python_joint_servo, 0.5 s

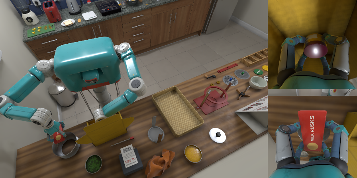R joints 72 60 -59 109 88 -100 8, 440 -257 1027, 1 -8 -100, 58 81 -6, 77, tips 0 -44 123, 45 0 123, 0 47 123, -43 0 123. L joints 84 22 -90 85 -95 84 -56, 433 65 883, 0 21 -98, -73 -67 -14, 51, tips 0 43 123, 31 0 123, 0 -21 122, -29 0 123. Torso joints 483. Base. Camera 878 172 1870, -60 10 -80, 24 97 -6
right.servo_j([1.258, 1.046, -1.022, 1.900, 1.531, -1.749, 0.138])
right.gripper.move(0.077)
right.move_thumb(0.000, -0.044, 0.123)
right.move_index(0.045, 0.000, 0.123)
right.move_middle(0.000, 0.047, 0.123)
right.move_ring(-0.043, 0.000, 0.123)
left.servo_j([1.473, 0.388, -1.572, 1.484, -1.665, 1.462, -0.984])
left.gripper.move(0.051)
left.move_thumb(0.000, 0.043, 0.123)
left.move_index(0.031, 0.000, 0.123)
left.move_middle(0.000, -0.021, 0.122)
left.move_ring(-0.029, 0.000, 0.123)
torso.move(0.483)
base.move(0.000, 0.000, 0.000)

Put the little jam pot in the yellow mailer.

right.gripper.move(0.063)
right.move_thumb(0.000, -0.035, 0.122)
right.move_index(0.031, -0.005, 0.122)
right.move_middle(0.001, 0.037, 0.122)
right.move_ring(-0.032, -0.004, 0.122)
left.servo_j([1.472, 0.389, -1.572, 1.485, -1.666, 1.461, -0.984])
left.gripper.move(0.062)
left.move_thumb(0.000, 0.049, 0.123)
left.move_index(0.038, 0.000, 0.123)
left.move_middle(0.000, -0.028, 0.122)
left.move_ring(-0.036, 0.000, 0.123)
